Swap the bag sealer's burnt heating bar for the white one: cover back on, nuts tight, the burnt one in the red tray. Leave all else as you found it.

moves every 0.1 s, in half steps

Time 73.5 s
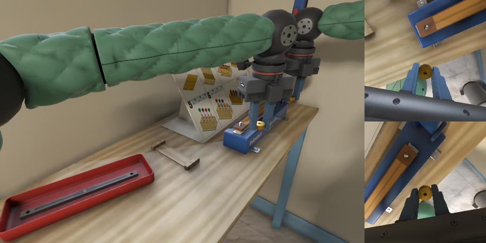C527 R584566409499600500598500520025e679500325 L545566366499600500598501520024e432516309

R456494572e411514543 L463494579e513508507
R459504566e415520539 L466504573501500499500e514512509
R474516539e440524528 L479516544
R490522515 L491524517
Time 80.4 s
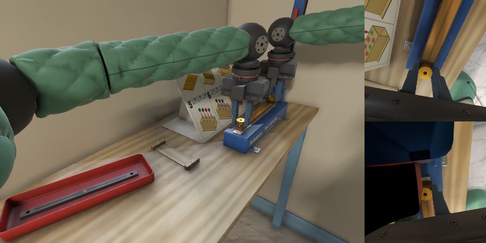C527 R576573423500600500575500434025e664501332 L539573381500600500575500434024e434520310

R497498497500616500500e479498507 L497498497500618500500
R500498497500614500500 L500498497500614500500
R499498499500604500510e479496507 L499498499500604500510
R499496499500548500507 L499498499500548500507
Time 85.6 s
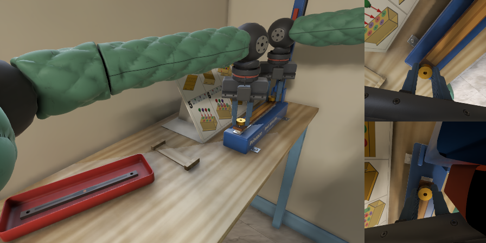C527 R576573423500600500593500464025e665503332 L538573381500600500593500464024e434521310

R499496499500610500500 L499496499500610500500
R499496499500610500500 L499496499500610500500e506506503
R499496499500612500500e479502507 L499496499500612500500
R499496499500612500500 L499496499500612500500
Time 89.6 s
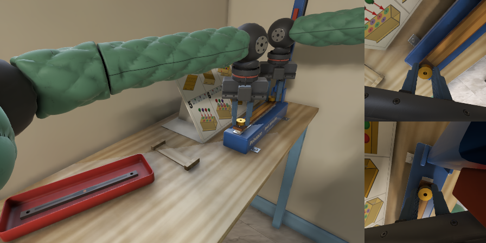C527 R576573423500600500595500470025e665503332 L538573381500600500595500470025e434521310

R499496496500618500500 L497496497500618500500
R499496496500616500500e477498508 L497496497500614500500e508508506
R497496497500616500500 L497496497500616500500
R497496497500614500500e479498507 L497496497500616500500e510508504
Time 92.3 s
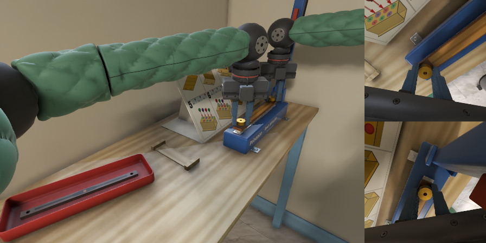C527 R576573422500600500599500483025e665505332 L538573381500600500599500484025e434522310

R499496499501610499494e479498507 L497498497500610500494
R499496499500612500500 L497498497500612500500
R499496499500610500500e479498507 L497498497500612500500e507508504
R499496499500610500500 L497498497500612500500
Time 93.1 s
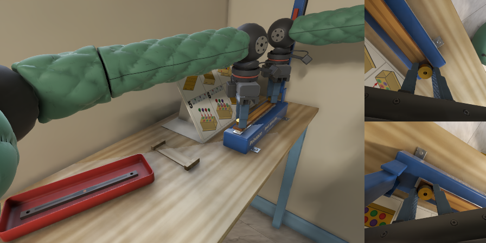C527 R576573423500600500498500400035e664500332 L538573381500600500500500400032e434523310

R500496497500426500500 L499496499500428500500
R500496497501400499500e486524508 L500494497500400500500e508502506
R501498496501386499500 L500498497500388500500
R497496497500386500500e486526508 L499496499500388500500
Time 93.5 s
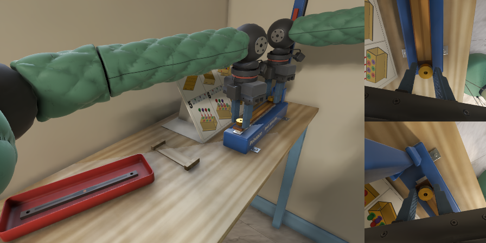C527 R576574423500600500558500419032e665503332 L538573381500600500559500419032e433522310

R499496499500384500500 L499496499500384500500
R497496497500384500500e483522511 L499496499500384500500e510504504
R497496497500386500500 L500498497500386500500
R497496497500396500488e483520508 L500496497500396500488e507502507
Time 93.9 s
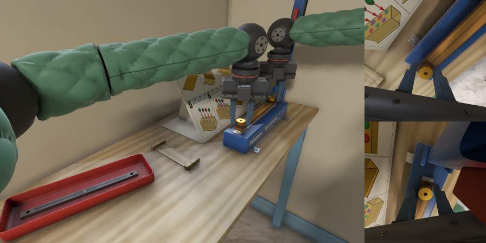C527 R576573423500600500599500489032e665505332 L538573381500600500599500489032e434522310

R500498497500454500500 L499498496500454500500
R500496497501520499500 L497496497500520500500
R497494497501572499500 L497498497500572500500
R497494497500600500500e477500508 L497498497500600500500e506512506
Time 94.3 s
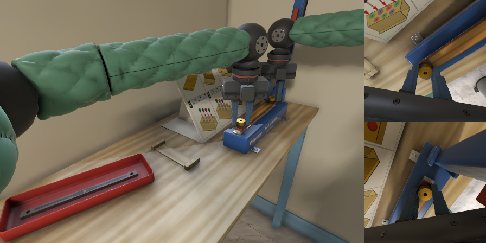C527 R576574423500600500599500489025e665505332 L538573381500600500599500489025e434522310

R497496497500614500495 L497498497500614500500
R497496497500614500500e479496507 L497498497500614500494e508510503
R499496499500616500500 L497498497500616500500
R499496499500616500500e479496507 L497498497500616500500e508510503
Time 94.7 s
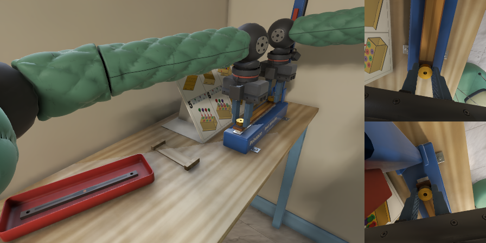C527 R576574423500600500559500419025e665502332 L539573381500600500559500419025e434522310

R499496499500614500500 L497498497500616500500
R497494497500604500510e479498507 L496498499500604500510
R497494497500548500507 L496498499500546500507
R497494497500482500500 L496498499500482500500
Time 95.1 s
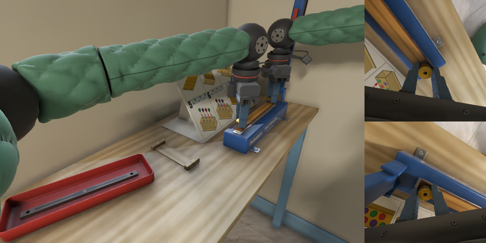C527 R576574422500600500498500400028e664500332 L538573381500600500500500400031e434523310

R499494499500426500500e486522508 L499498499500428500500e507502507
R501498499500398500500 L500496497500400500500
R503496497500388500500e487526510 L500494497500388500500
R500496497500388500500 L499496499500386500500
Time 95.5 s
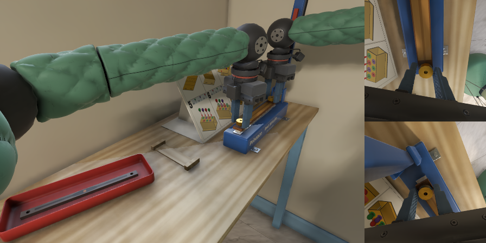C527 R576573423500600500559500419032e665503332 L538573381500600500559500419032e433522310

R497496497500386500500e484524510 L499496499500384500500e508504506
R497500497500386500500 L499498499500386500500
R499496499500384500500e484522510 L499496499500386500500e507504501
R500498497500396500488 L500498497500396500488
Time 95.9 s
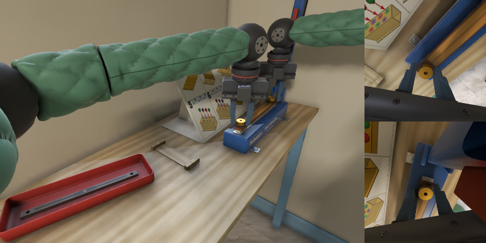C527 R576574423500600500599500490032e665505332 L538573381500600500600500490032e434522310

R497496497500456500500 L500496497500456500500
R497496497500518500500 L500498497500518500500
R499496499501572499500e479500507 L497498497501572499500e504508504
R499496499501600499500 L497498497501600499500
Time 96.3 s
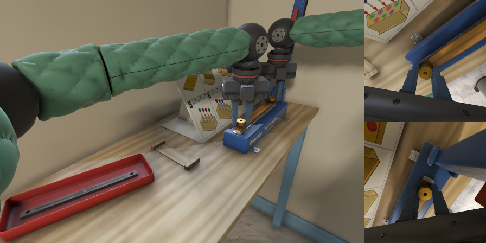C527 R576573423500600500599500488025e665505332 L538573381500600500599500488024e434522310

R499496499500612500500e479496507 L497498497500612500495
R499496499500614500500 L497498497500616500500
R499496499500614500500e479498507 L497498497500616500500e508508506
R499496499500616500500 L497498497500616500500
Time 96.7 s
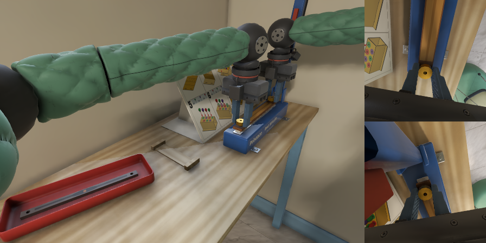C527 R576574423500600500560500420025e665503332 L539573381500600500560500420024e434522310

R499496499500616500500e479496507 L496498499500616500500
R499496499500610500500 L496498499500610500500
R499496499500570500500 L496498499500568500500
L496498499500528500500
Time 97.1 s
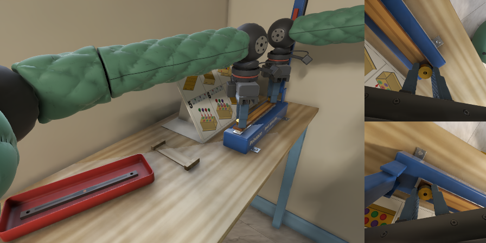C527 R576574423500600500493500400025e664500332 L539573381501600500493500400024e434523310

hold
hold
L499498499500500500500
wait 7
R497496497500498500510 L499498499500498500510
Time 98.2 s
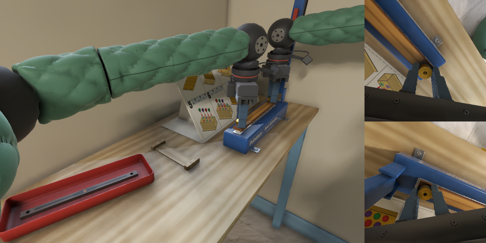C527 R576574423500600500491500400025e664500332 L539573381501600500491500400024e434523310

R499496499500484500507 L499498499500484500508
R499496499500464500500 L496498499501464501500
R500496497500430500500e486518508 L496498499500430500500
R500496497501402499500 L499496499500404500500
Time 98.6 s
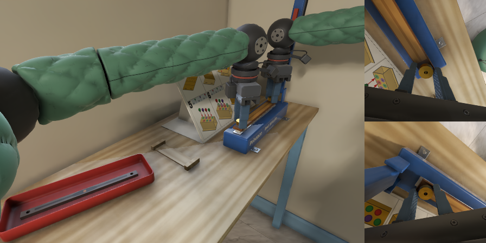C527 R576574423500600500517500402032e664501332 L538573381500600500518500402032e433524310

R500496497501390499500e486520508 L500496497500390500500e511504506
R499498496500388500500 L500496497500386500500
R499496496499384499500 L500496497500384500500e507506504
R499498499499386499500 L499498499500386500500
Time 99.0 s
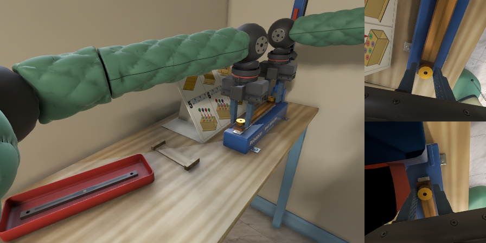C527 R576574422500600500583500445032e665504332 L538573381500600500583500445032e434523310

R497494500500386500500e482522510 L499498499500386500500e507504504
R499502496500398500488 L497500497500398500488
R500496497500452500500 L499494499500452500500
R499494499500518500500 L500494497501518499500
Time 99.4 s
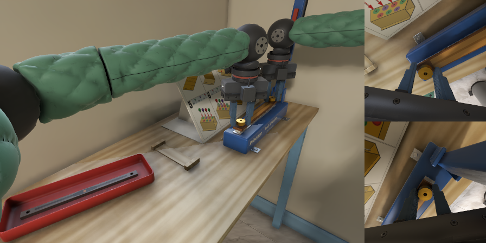C527 R576574422500600500600500505025e665506333 L538573381499600500600501506027e434523310

R499494499500570500500 L500498497501570499500e507510504
R499494499501598499500 L499498496500598500500
R499494499501612499500e480498506 L499498496500610500500e508506506
R499494499500612500500 L497498497500610500494
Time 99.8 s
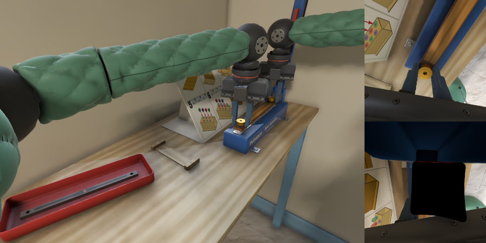C527 R576574422500600500584500446025e665505333 L539573381500600501585500447025e434523310

R499494499500610500500e482498504 L497498497499612501500
R499494499500612500500 L497498497499614501500
R500494497501612499500e480494506 L497498497500612500500e507508504
R500494497501600499510 L496498499500600500510
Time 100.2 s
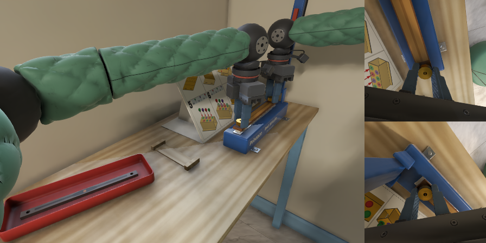C527 R576574422500600500520500402025e664502332 L539573381500600500521500402025e434524310

R500494497500544500507 L496498499500544500507
R500494497500478500500e483512508 L497498500500478500500
R500498497500428500500 L500496497500428500500
R499498499501400499500e484522510 L500496497500400500500e507504504
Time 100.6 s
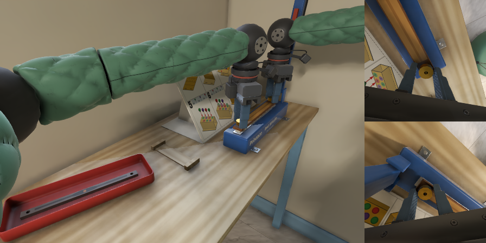C527 R576573422500600500523500403032e664502332 L538573381500600500523500403032e434524310

R499498499501388499500 L499498499500388500500
R497496497500384500500e484524510 L499496499501384501500
R500498497500386500500 L497498497500386500500e506504503
R499494499500384500500 L500496497500384500500
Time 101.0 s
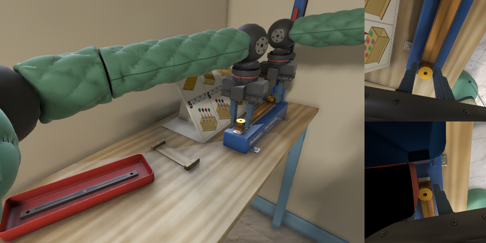C527 R576574423500600500586500449032e665504332 L538574381500600500586500449032e434523310

R499496499500382500500e484526510 L499496499500382500500
R497498497500394500488 L500496497500394500488
R499496499500452500500 L499496499501452499500
R499496496501520499500e480504508 L499496499501520499500
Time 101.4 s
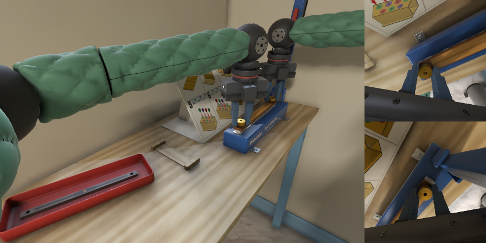C527 R576574423500600500599500512025e666507333 L538573381500600500599500512025e434523310

R500496497501574499500 L499496499500572500500
R500496497500602500500e477498508 L499496499500602500500e506506506
R500496497500616500494 L499496499500616500494
R499496496500616500500 L497496497500616500500e506504503
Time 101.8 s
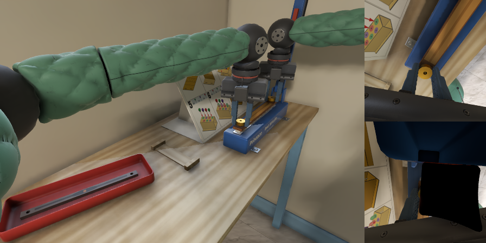C527 R576574423500600500586500449025e665504332 L539573381500600500586500449025e434523310

R497496497500614500500e477498508 L497496497500612500500
R497496497500616500500 L497496497500616500500
R499496499500614500500e479496507 L499496499500616500500
R500496497500604500510 L499496499500606500510
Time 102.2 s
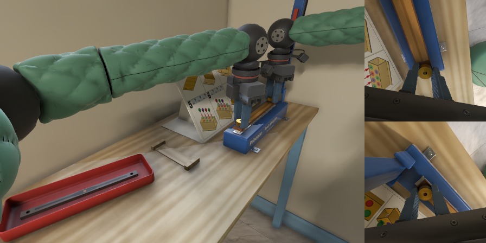C527 R576574423500600500521500402025e664502332 L539573381500600500521500402025e434523310

R500496497500546500507 L499496499501546499507
R499496499500480500500 L497496500500480500500
R499496499500428500500e484522510 L497496500500426500500e508504503
R500498497500400500500 L500498497500398500500
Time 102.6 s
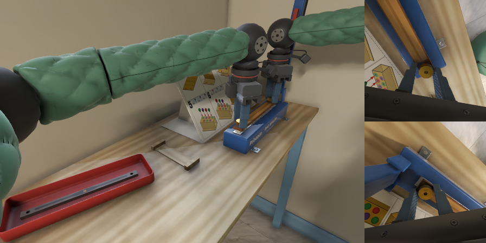C527 R576574423500600500523500403032e664502332 L538573381500600500523500403032e434523310

R499496496500388500500e484522510 L499498496500388500500e506506506
R499498496500384500500 L500498497500386500500
R497494497500384500500e484524510 L499496499500384500500e508506503
R499498499500388500500 L499496499500386500500
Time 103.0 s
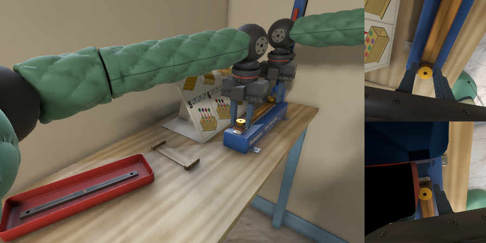C527 R576574422500600500587500450032e665505332 L538574381500600500587500450032e434523310

R499496499501386499500e484524510 L497496497500384500500e506506506
R499498499501396499488 L500498497500396500488
R499494499500452500500e480508508 L500496497500454500500
R500496497500518500500 L499498499501520499500
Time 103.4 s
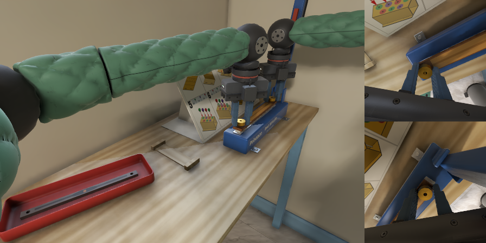C527 R576574423500600500599500512025e666507333 L538573381500600500599500512025e434523310

R499494499500572500500 L499498499501572499500e506504503
R499494499500602500500 L497498497500602500500
R499494499500616500494e477498508 L497498497500614500494
R500494497500616500500 L497498497500614500500
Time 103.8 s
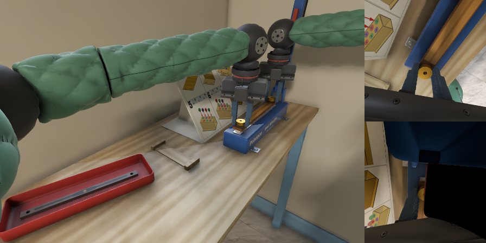C527 R576574423500600500587500451025e665505332 L539573381500600500587500451025e434523310

R500494497500618500500e480498508 L497498497500618500500e507510507
R500494497500614500500 L497498497500614500500
R500494497500614500500e477496508 L497498497500614500500
R499494499500608500500 L496498499500606500500e506508503
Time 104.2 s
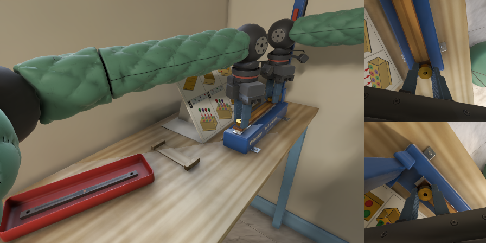C527 R576574423499600500521500402025e665502332 L539573381500600500521500402025e434524310

R499494499499568499500 L496498499500568500500
R499494499499528499500
L497498500500506500500
hold
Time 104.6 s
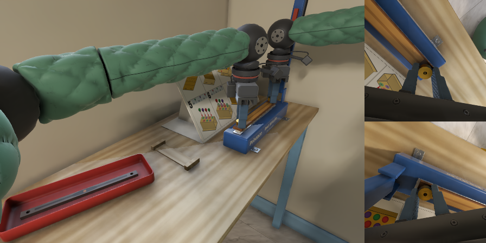C527 R576574422500600499490499400025e664501332 L539573381500600500491500400025e434523310

hold
L499498499500500500500
hold
hold
hold
L499498499500500500500
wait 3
R499494499500496500510 L499498499500496500510
R499494499500484500507 L499498499500482500507
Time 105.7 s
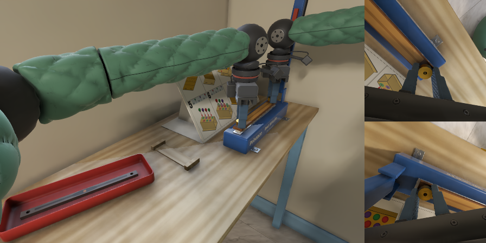C527 R576574422500600499491499400025e664501332 L539573381500600500491500400025e434523310

R499494499500464500500 L496498499500462500500
R499496499500432500500e486520508 L496496499500430500500
R499498496500404500500 L499496499500404500500
R499496496500388500500e486522508 L500496497501390501500e510504504
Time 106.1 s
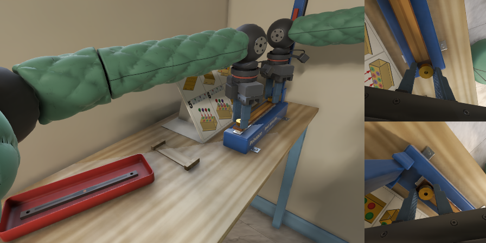C527 R576574423500600500535500406032e664503332 L538573381500600500536500407032e434524310

R500498497500384500500 L500498497500386500500
R499496499500386500500 L499496499500386500500e506506503
R497498497500386500500 L499496499500386500500
R497496497500386500500e486524508 L499496499500384500500e508502503
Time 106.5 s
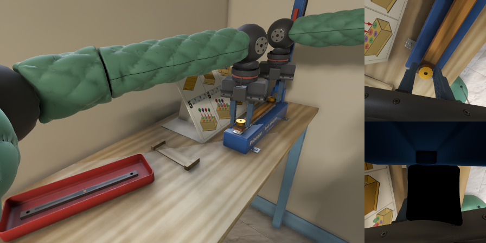C527 R576573423500600500593500463032e665505333 L538573381500600500593500463032e434523310

R499498496500396500488 L499498496500394500488
R499494499500452500500 L497496497500452500500
R499496499500518500500e482506507 L500496497501518499500
R499496499501570499500 L499496499501570499500
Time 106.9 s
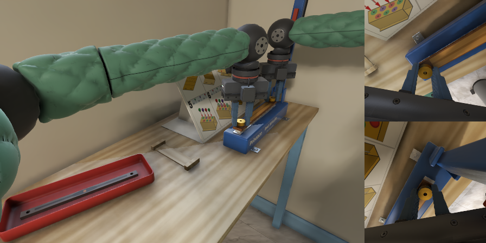C527 R576574423500600500600500498025e665507333 L538574381500600500600500498025e434523310

R499496499501598499500e480496506 L499496499500598500500e508508503
R499496499500610500500 L499496499500610500494
R499496499500612500495 L499496499500612500500e506504503
R499496499500612500500 L499496499500612500500
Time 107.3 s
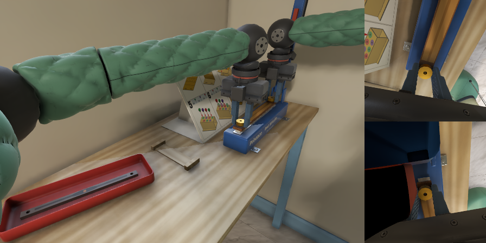C527 R576574423500600500572500431025e665504332 L539574381500600500573500431025e434523310

R499496499500612500500e480494506 L499496499500612500500
R499496499500610500500 L499496499500610500500
R499496499500600500510 L499496499500602500510
R499496499500542500507 L497496500500544500507e506508503
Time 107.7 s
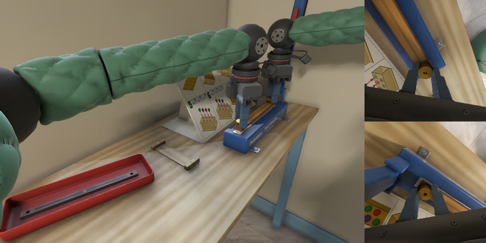C527 R576574423500600500502500400025e664502332 L539574381500600500503500400025e434524310

R499496499501478499500 L497496500500478500500
R499498496501428499500e484520510 L499498496500428500500e506504506
R499498496500400500500 L499498496500400500500
R500496497500390500500e486522508 L500496497500388500500e507506504
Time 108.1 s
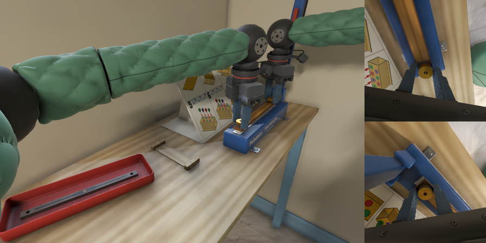C527 R576574422500600500541500409032e665503332 L538574381500600500541500409032e434523310

R500496497500384500500 L499496499500384500500
R499494499500386500500e484522510 L499496499500386500500e508506503
R499496499500384500500 L499496499500384500500
R497496497500384500500e482520510 L500498497500384500500e506506506
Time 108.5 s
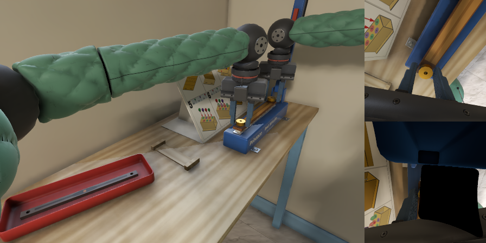C527 R576574423500600500595500468032e665506333 L538573381500600500595500469032e434523310

R499498496500396500481 L500498497500396500481
R499496499501454499500 L499496499500454500500
R499496499501518499500 L499496499500518500500
R499496499500572500500e480502508 L497498497501572499500e507508501
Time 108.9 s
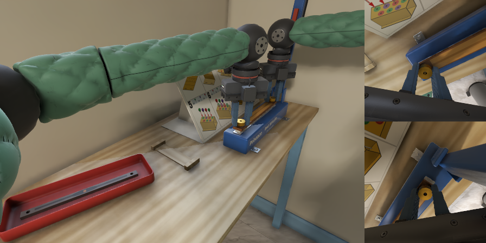C527 R576574423500600500600500504025e666507333 L538574381500600500600500504024e434523310

R499496499500602500500 L497498497501602499500
R499496499500614500500e477496508 L497498497500614500500
R499496499500616500500 L497498497500616500500
R500496497500616500500e477496508 L497498497500616500500e506508506
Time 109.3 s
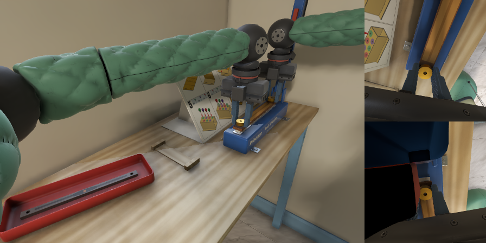C527 R576574423500600500574500433024e665504332 L539574381500600500574500433024e434524310

R500496497500614500500 L497498497500614500500
R499496499500614500500 L497498497500616500500e506504503
R499496499500610500500 L496498499500608500500
R499496499500572500500e480504508 L496498499500570500500
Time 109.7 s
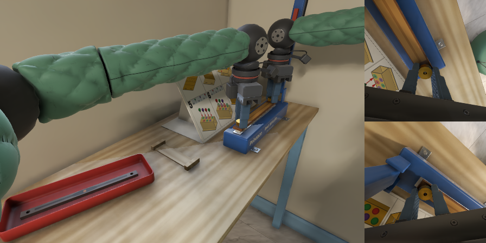C527 R576574422500600500505500400025e664502332 L539574381500600500504500400024e434523310

R499496499500532500500
hold
hold
L499498499500500500500
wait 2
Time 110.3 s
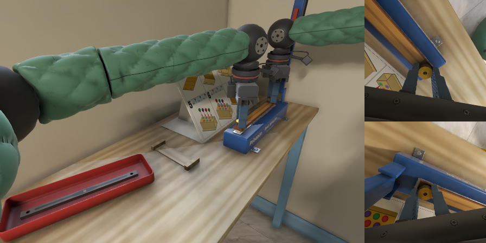C527 R576574423500600500491500400025e664501332 L539574381501600500492500400024e434523310

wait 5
R499496499501498499510 L499498499500498500510
R499496499501484499507 L499498499501486501508
R499496499500466500500 L497498500501468501500
R500498497500432500500e486518508 L499496499500434500500
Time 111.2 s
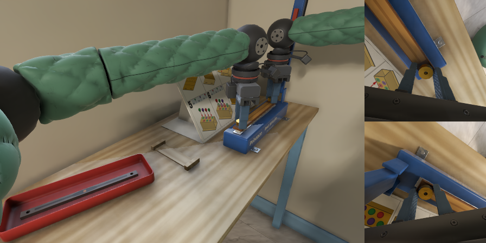C527 R576574423500600500508500400032e664502332 L538574381500600500508500400032e434523310

R499498496500402500500 L497496497500404500500
R499496496500388500500 L499496496500388500500e506504503
R497496497500384500500 L497496497501384499500
R499496499500386500500e486524508 L499496499501386499500
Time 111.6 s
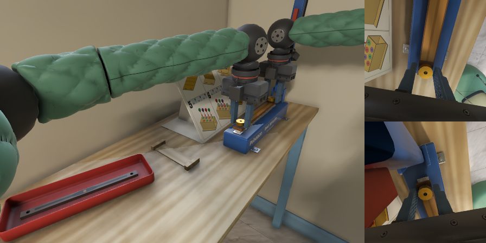C527 R576574423500600500577500436032e665505332 L538574381500600500577500436032e434523310

R499498499500386500500 L499498499500384500500
R499496499500386500500e487522507 L500496497500384500500e513504504
R499496496500398500481 L500496497500398500481
R499494496501452499500 L499496499500452500500
